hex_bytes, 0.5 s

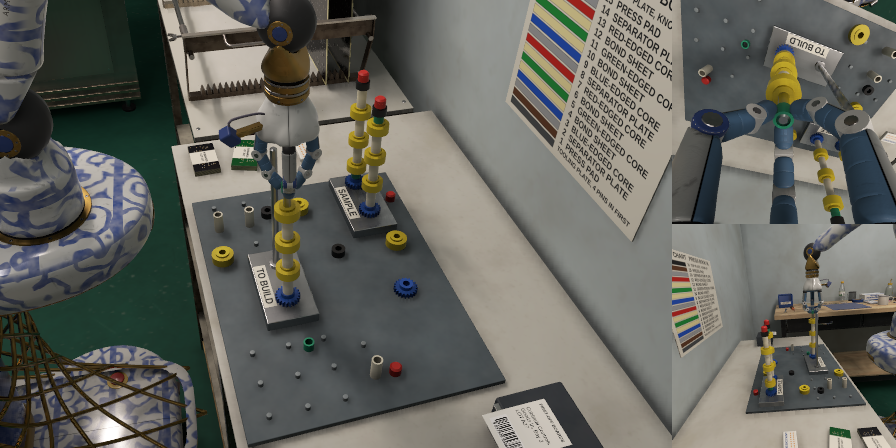R -44 624 778, 0 100 0, -10 0 99, 13, tips 0 -16 146, 13 7 146, -11 6 146. Base. Camera 913, 3 67 74, 100 -4 0

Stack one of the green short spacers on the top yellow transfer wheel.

8018028F2800800800FFE800800800800800800800800800800800800
